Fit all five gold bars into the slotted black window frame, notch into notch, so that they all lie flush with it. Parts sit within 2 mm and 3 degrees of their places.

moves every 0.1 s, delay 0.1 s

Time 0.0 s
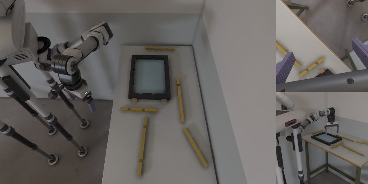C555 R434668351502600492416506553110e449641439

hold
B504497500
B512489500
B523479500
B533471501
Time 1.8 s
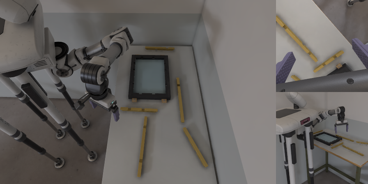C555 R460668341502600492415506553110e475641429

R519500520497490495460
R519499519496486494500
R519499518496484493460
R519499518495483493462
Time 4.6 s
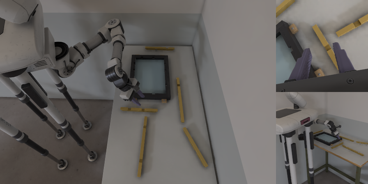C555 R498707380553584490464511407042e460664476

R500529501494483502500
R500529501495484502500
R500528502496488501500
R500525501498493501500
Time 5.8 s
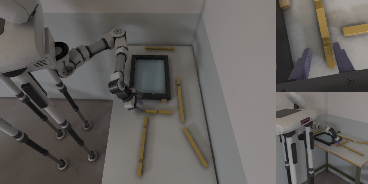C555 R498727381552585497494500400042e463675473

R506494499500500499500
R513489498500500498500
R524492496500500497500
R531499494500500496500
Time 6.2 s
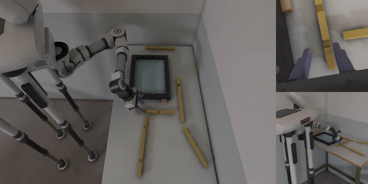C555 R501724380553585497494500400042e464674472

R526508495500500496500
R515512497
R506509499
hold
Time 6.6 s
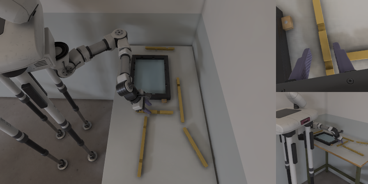C555 R511726378557582497494501400042e466675470

hold
hold
hold
R507496500
R514493500
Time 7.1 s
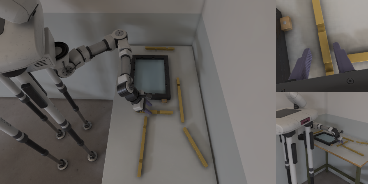C555 R511727378557582497494500400042e466676470

R516497500500501499500
R514505501
R509506501
hold
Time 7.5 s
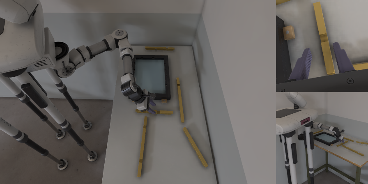C555 R517726378558582496493501400042e466676469

hold
hold
hold
R500508498
R500517497
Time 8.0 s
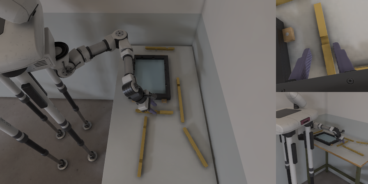C555 R518727378558582496493501400042e466676469

R500521497499500500500
R500518499
R500514500500500501460
R500514500500500502460
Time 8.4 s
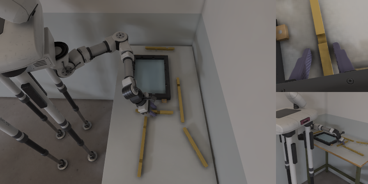C555 R518732377559581496493500400042e466679469

R500514500500500503460
hold
hold
R500514500500500503467
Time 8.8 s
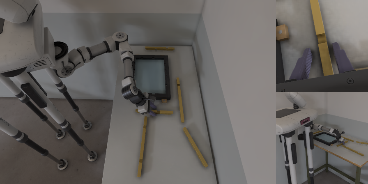C555 R518732378559580496493500400033e466679469

hold
hold
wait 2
R501503500
R501491501
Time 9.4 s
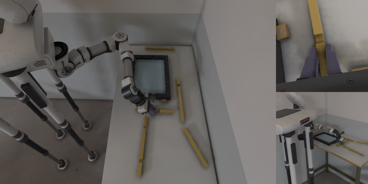C555 R518732378559580496493500400015e466679469

R501475509500500502500
R500462520
R497469535
R497482547500499499500
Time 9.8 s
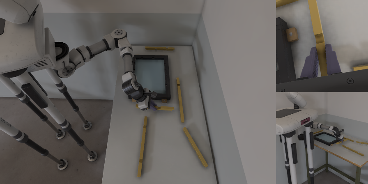C555 R518723381558582496493500400015e464675472

R497493553
R497496553
R497499553500499500500
R497500554
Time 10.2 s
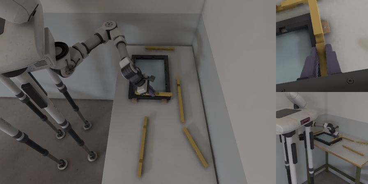C555 R516718402558581496493500400015e448673488

R496500554500499500500e451501529
R496500553500499499500e451502525
R496500553500499499500
R497501553
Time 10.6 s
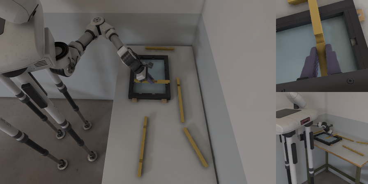C555 R514718425559581497495500400015e427674500

R497504553500499500500
R497505549
R497508538500499500500
R498510525
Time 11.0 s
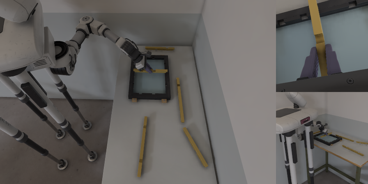C555 R513719446559581497496499400015e409677506

R499507511
R500503503
R500500500
hold
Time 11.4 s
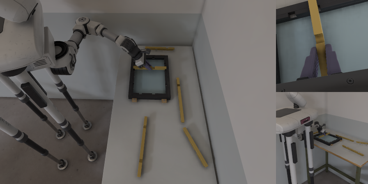C555 R513722453559581497496499400015e404679507

hold
R499502498
R499504496
R500505497
R500505499
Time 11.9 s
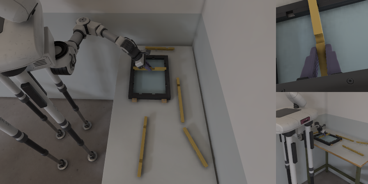C555 R512723452559581497496500400015e404679506

R500506499
R500508499
R500508500
R500508500
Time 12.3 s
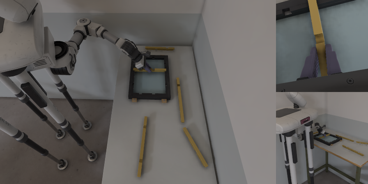C555 R512726452559581497496500400015e405681506

R499507500
R500505500
R500503500
R500502500
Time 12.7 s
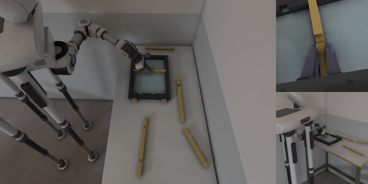C555 R512729452559581498496500400015e404682506

hold
R500502500500500500500
hold
hold
R500501500500500500513
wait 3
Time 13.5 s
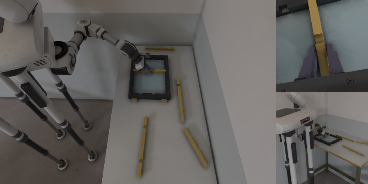C555 R512729452559580498496500400027e404682506

hold
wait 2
R500490496500501500514
R500480489501503500500
R499477473503508499500
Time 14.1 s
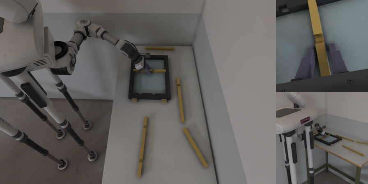C555 R512727451559580497496500400028e404682506

R497481457504514499500
R496487449505517499500
R496494447505518499500
R496498447505518499500
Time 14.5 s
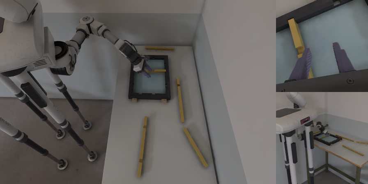C555 R511720436559580492479506402042e413676505

R496499446505519500500
R496500446505519500500
R495500447505519501500
R494500448504519501500e537488480
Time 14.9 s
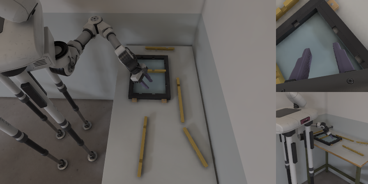C555 R510719413556581482454513412042e428673500

R495500448504518501500e538489477
R495501448504518502500
R494501448503519503500
R494500450502519503500
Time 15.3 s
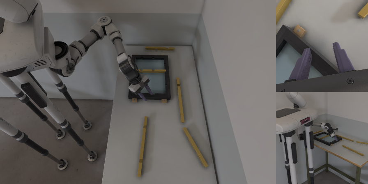C555 R508719391548583474432517429042e445669490

R494500450502519502500
R494501451502519503500
R494501451502519504500
R494501452501519504500
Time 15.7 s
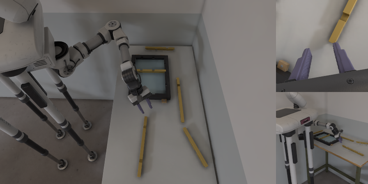C555 R505719370536586465414516451042e459667478

R493500453500519504500
R493500454499518504500
R493500454498518504500
R493502455497518505500
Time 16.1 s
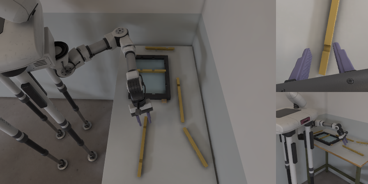C555 R503719350520588458404511476042e470669463

R493504456497518505500
R494507456497518505500
R494511459496516505500
R495515469497510504500
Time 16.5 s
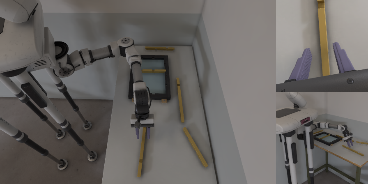C555 R500721331502587451400504502042e477675447

R497518481498505502500
R499512492499502500500
R500504498
hold
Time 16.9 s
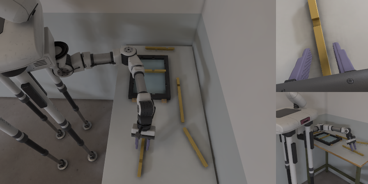C555 R499727322494586449401500512042e480681439

hold
R503507499
R506514498
R505517498
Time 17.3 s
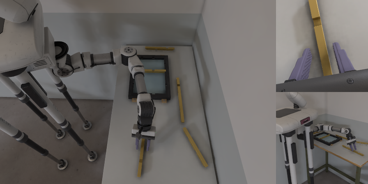C555 R500729322494586449401500512042e480681439

R502515499499500499500
R500509500
R500510500500500500460
R500510500501500500460
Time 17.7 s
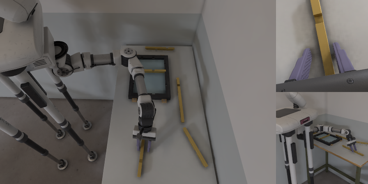C555 R501731321495585447401501512042e480684439

R500510500502500500460
hold
R501510499501500500471
hold
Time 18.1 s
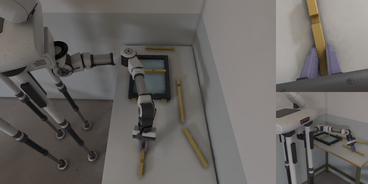C555 R500731322494585448401501512016e480684439

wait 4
R501498499
R501485501
R503471513
R504465529
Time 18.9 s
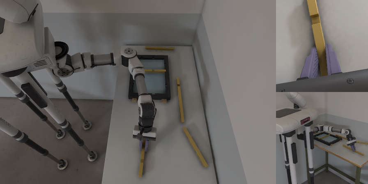C555 R501730321494585448401500512015e480683439

R507474544500499500500
R508487551500498500500
R509495554
R508498555
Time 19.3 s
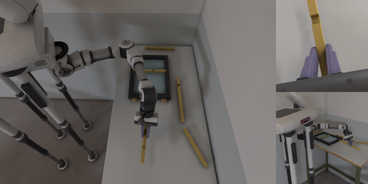C555 R503719338495585448401501511015e475678453

R508499555500499501500
R508499555
R508500555500499500500
R508500554500499500500
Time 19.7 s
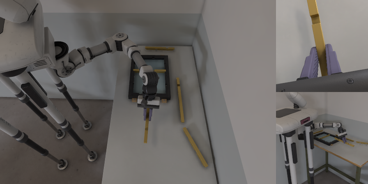C555 R506719361496585448400501509015e465680470

R508500554
R509500555501498500500
R508500555
R508499555
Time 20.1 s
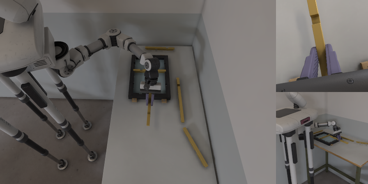C555 R510719384497585448400501508015e454683483

R508499554500499501500
R508500554
R508501555500499500500
R508501555500498500500
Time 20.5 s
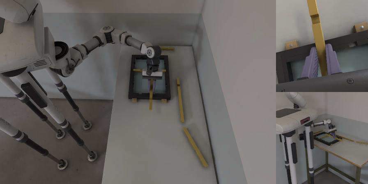C555 R513719407497585448400500506015e443684491

R508502553
R507505550501499500500
R506508539
R504511526
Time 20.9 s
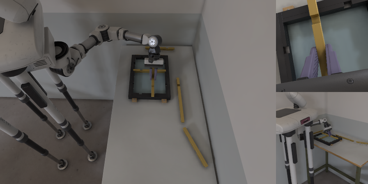C555 R516720429498585448400500504015e435685496

R502508512
hold
hold
hold
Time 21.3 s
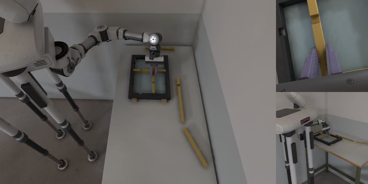C555 R517723437498585448400500504015e434686497

hold
R500501499499499500500
R500502499498499500500
R500504499
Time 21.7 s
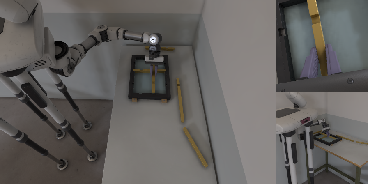C555 R517723436499585447400500503015e434687497

R500505500
R500506500
R500507500
R500507500
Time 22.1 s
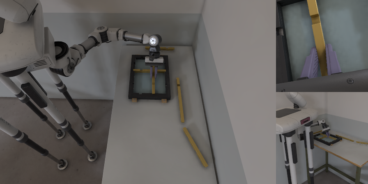C555 R517726436499585447400500503015e433688497

R500507500
R500507500
R500506500
hold
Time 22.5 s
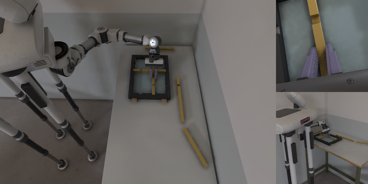C555 R517728436499585448400501503015e433690496

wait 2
R500499500500500500500
R500495500500500499500
R500496501
R499500501
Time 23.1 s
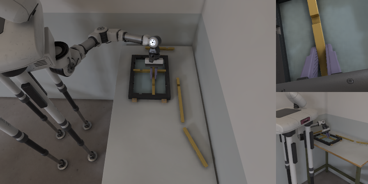C555 R517728436500585448400502503015e433689497

R500504500499500500500
R500504500
R500502500
hold
hold
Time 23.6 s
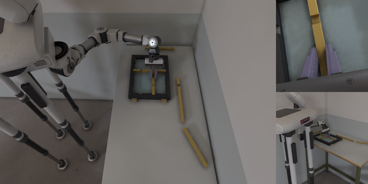C555 R517728436500585447400502503015e432690497

R500502500499500500513
R500501500
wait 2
R499501500
hold
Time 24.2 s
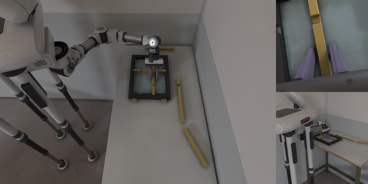C555 R517728436500584446400502503028e432690497

hold
hold
R499489500
R500478502501499500500
R504472510502495497500
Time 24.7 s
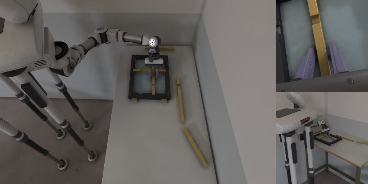C555 R517727436500584446400502503028e432690497

R507475519502490495514
R509482524503486493500
R509490524503484492500
R509495524502483493500
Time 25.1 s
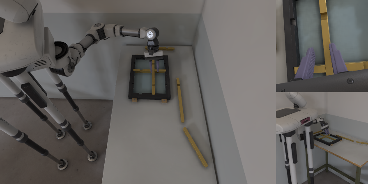C555 R519717443512586450401508490028e428684500

R509496526501482494500
R509497528501482495500e481504506
R509498529501481495500e483503505
R509499529500481497500
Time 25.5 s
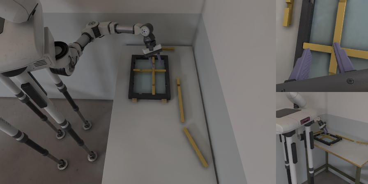C555 R523715454532585458408518466042e419684503

R508500530499481498500
R508501532499481500500
R508501532498481502500
R507500532498482504500
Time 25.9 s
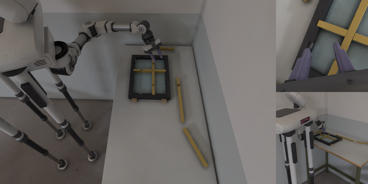C555 R527715466545583468421520442042e413684504

R506501532498482505500
R506501531499482507500
R506501530499483508500
R505501528499484509500
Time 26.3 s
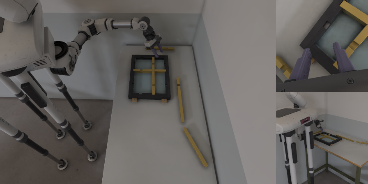C555 R529715480546586477438512422042e414680505

R504502528499485511500
R503502526500485512500
R502503525501485512500
R502504524502486512500
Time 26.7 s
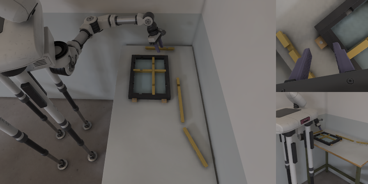C555 R531716492537592485456503410042e420674503

R502505523502487513500
R501505522502487514500
R501506521503487514500
R500508519504488514500
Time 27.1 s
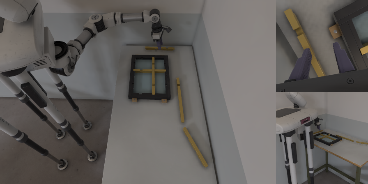C555 R532717502521597493475498403042e430669499

R500511517504489513500
R500513513503491510500
R500515509502494507500
R499511505
